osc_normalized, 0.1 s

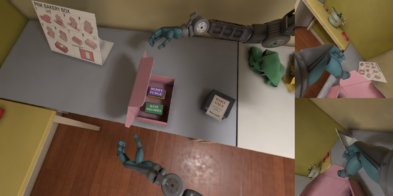R 633 -183 991, 56 82 -14, 79 -57 -21, 49, tips 15 15 124, 21 79 125, 4 79 126, -13 79 121. L 666 288 990, 49 -86 -15, -83 -51 21, 48, tips 15 -15 125, 21 -78 125, 4 -78 125, -13 -79 122. Base. Camera 541 273 1545, 14 -29 -95, -98 -18 -9

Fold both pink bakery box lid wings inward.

[0.024, 0.031, -0.003, 0.000, 0.000, 0.000, -0.02, 0.000, 0.000, 0.000, 0.000, 0.000, 0.000, 0.000, 0.000, 0.000, 0.000, 0.000, 0.000, 0.007, -0.035, -0.007, 0.000, 0.000, 0.000, -0.01, 0.000, 0.000, 0.000, 0.000, 0.000, 0.000, 0.000, 0.000, 0.000, 0.000, 0.000, 0.000, 0.000, 0.000, 0.000]
